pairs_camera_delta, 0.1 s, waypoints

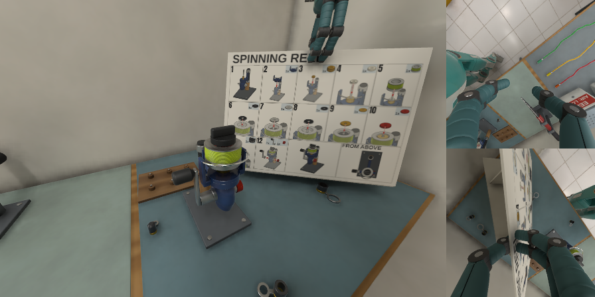R 211 -203 334, -1 92 39, -19 38 -90, 0, tips 0 -14 147, 12 -2 139, -12 -2 139. L -367 33 -214, 0 90 44, -98 -10 19, 47, tips 0 27 145, 12 -26 147, -12 -48 147. Base. Head -46 26. Camera 272, 0 -90 -43

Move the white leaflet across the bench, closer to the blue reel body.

R: position x=-10 y=-2 z=+5 rotation rx=+0.0 ry=-9.0 rz=-4.3 grip=+1 thumb thumb_x=+0 thumb_y=+29 thumb_z=-16 index index_x=+0 index_y=-13 index_z=-8 middle middle_x=+0 middle_y=-14 middle_z=-8 | L: position x=+0 y=+0 z=+0 rotation rx=+0.0 ry=+0.0 rz=-0.4 thumb thumb_x=+0 thumb_y=+0 thumb_z=-1 index index_x=+0 index_y=+1 index_z=+0 middle middle_x=+0 middle_y=+0 middle_z=-1 | base forward=-1 left=+0 turn_left=+0.0 | head pan=+0.5 tilt=+0.0
